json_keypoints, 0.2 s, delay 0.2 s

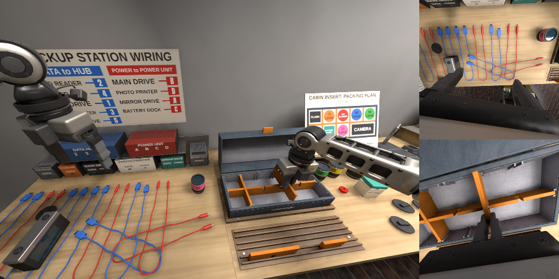R 497 -220 75, 0 0 -100, 27 -96 0, 7. L 330 351 273, 0 0 -100, 0 -100 0, 110. Base. Head 9 34. Camera 127 13 506, 82 12 -57, 15 -99 0
{"right": {"points": [496.5, -219.8, 195.3, 493.0, -207.0, 75.3, 500.3, -233.3, 75.3]}, "left": {"points": [330.2, 350.9, 392.5, 330.3, 285.8, 272.6, 330.2, 415.8, 272.5]}, "base": [0.0, 0.0, 0.000], "head": [0.149, 0.601]}

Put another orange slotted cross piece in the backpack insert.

{"right": {"points": [496.5, -219.8, 185.8, 493.9, -210.3, 65.8, 499.3, -229.9, 65.9]}, "head": [0.147, 0.600]}
